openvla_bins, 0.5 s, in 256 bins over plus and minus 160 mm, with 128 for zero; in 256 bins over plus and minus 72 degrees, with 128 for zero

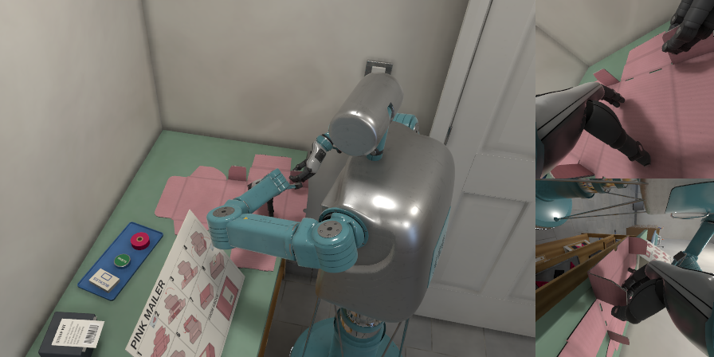R 96 -14 1781, -74 42 53, -14 68 -72, 26, tips 15 26 124, 21 67 125, 4 67 125. L -18 89 1720, -1 73 68, 50 59 -63, 96, tips 15 12 123, 22 -105 124, 4 -106 125. Base. Camera 2085, 1 -73 -68

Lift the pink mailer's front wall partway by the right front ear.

132 129 129 128 127 129 69 128 128 128 128 128 128 128 128 128 133 121 154 129 105 106 255 128 128 128 128 128 128 128 128 128 128 128 128
